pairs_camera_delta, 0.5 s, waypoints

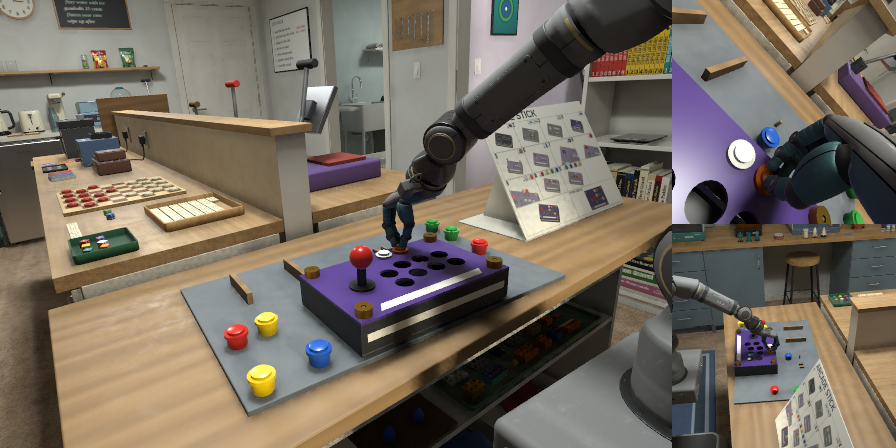R 112 31 754, 7 95 32, -51 -24 83, 4, tips 13 31 103, 19 47 104, 5 48 104. Base. Camera 358, -6 -95 -31

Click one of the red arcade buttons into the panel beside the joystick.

position x=-54 y=-26 z=-47 rotation rx=-0.8 ry=-11.2 rz=-3.5 grip=+40 thumb thumb_x=+0 thumb_y=-20 thumb_z=+1 index index_x=+1 index_y=+20 index_z=+1 middle middle_x=+0 middle_y=+20 middle_z=+1 | base forward=+0 left=+0 turn_left=+0.0
